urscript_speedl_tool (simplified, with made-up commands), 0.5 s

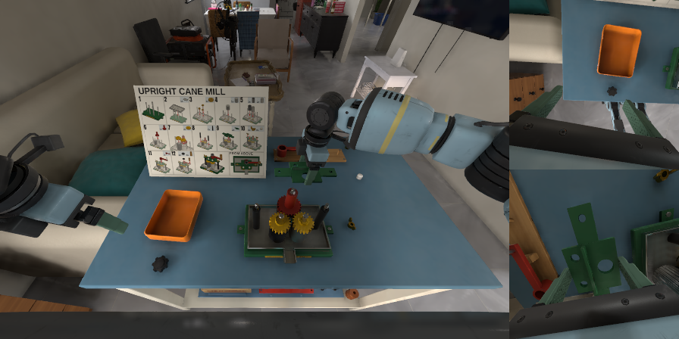R 163 433 387, -2 100 0, 0 0 -100, 84. L -311 324 158, 2 99 16, 98 1 -18, 110. Base. Head 0 48. Camera 509, 0 74 67, 100 0 0

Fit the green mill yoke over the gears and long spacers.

right: speedl(in_tool([-0.047, 0.097, -0.201, 0.01, 0.00, -0.02]), a=5)
right: rq_move(84)
left: speedl(in_tool([0.000, 0.000, 0.000, 0.00, 0.00, 0.00]), a=5)
left: rq_move(0)
set_base([0.000, 0.000, 0.000])
set_head([0.00, 0.00])
